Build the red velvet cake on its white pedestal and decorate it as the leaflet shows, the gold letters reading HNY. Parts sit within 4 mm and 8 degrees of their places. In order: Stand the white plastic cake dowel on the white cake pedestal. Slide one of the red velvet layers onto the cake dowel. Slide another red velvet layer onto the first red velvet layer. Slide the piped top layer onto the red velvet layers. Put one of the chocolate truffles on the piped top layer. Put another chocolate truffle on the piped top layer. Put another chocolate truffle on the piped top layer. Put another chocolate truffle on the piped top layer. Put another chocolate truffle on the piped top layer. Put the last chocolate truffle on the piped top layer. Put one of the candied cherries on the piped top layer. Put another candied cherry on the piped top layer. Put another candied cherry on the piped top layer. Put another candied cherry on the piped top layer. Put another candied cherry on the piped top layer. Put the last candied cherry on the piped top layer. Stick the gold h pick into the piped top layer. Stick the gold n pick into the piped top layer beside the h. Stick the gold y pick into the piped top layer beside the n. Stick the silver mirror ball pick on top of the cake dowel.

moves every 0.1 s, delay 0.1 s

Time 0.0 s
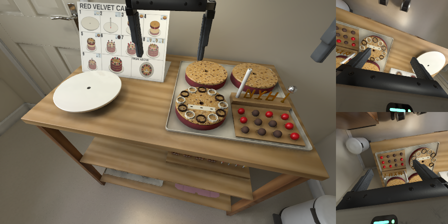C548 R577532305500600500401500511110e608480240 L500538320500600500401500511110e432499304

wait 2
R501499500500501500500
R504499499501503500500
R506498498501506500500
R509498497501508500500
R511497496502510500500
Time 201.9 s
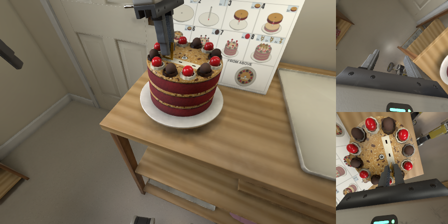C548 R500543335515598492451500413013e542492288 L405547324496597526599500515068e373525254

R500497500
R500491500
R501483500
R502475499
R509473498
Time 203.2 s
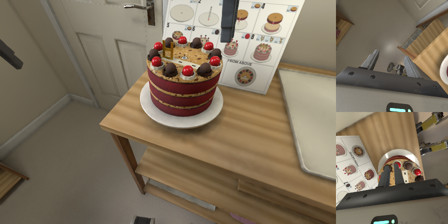C548 R538535327515598492455500411013e579481276 L404547324496597526599500515068e372525254

R564515487500498500500
R564514487499498499503
R564513487499498499500
R565512487500498500500
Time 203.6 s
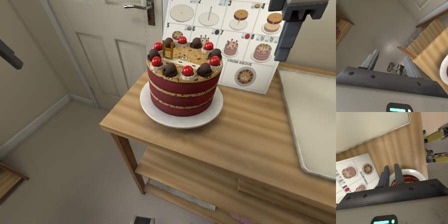C548 R562540322516599493457500410016e596484268 L404547324496597526599500515068e372525254

R565512487500498500500e536517470
R564512486500498499500e532520471
R564513487500498499500e532529472
R565513487500498499500
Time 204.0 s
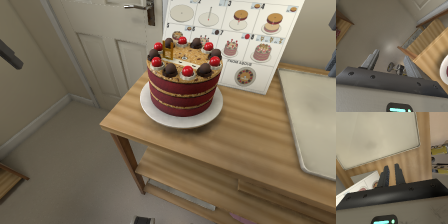C548 R595547316516599494460500408016e617496251 L405547324496597526599500515068e373525254

R565514487499498499500e523531476
R564515487499498499500e519530478
R564516487500498500500
R564517488500498500500
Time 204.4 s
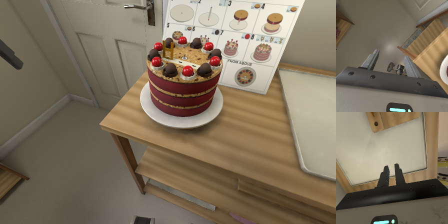C548 R619553310516599493463500407016e624507244 L405547324496597526599500515068e373525254

R564519488500498499500
R562520488
R558521488500498499500e504517496
R548518491
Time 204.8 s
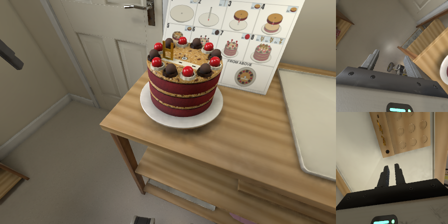C548 R650562304515599494466500406016e628517237 L404547324496597526599500515068e372525254

R534513494
R519506498
R508501500
hold
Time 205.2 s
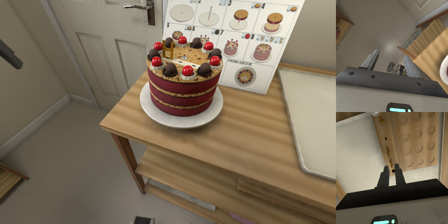C548 R663567301516599494467499406016e628518238 L405547324496597526599500515068e373525255

hold
hold
hold
R500503501
R500506501
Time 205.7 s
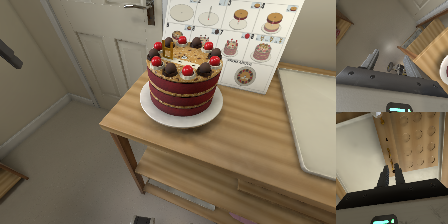C548 R663567302516598494467500406016e628518238 L405547324496597526599500515068e373525254

R500511500
R500516500500501500500
R500518500
R500517500
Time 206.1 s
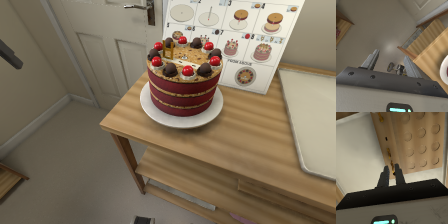C548 R663574302516598494466500406016e628520238 L405547324496597526599500515068e373525254

R500513500
R500508500500500500484
hold
R500501500
